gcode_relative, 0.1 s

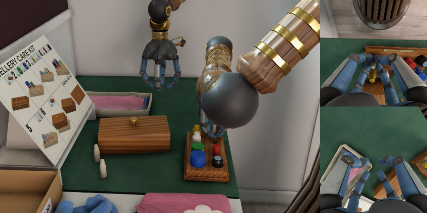R 556 -301 134, 0 0 -100, 9 100 0, 43, tips 0 -31 179, 30 0 179, 0 31 179, -31 0 179. L 365 -81 58, -1 0 -100, -71 71 0, 12, tips 0 15 178, 17 1 178, 1 -16 179, -15 0 179. Base. Camera 491 952 652, 5 -90 -44, -100 -5 -1

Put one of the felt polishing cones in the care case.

T1 G91 G1 X0.0 Y0.0 Z0.0 A0.0 B0.0 C0.0 S42.7
T2 G91 G1 X0.0 Y0.5 Z-1.6 A0.0 B0.0 C0.0 S0.4
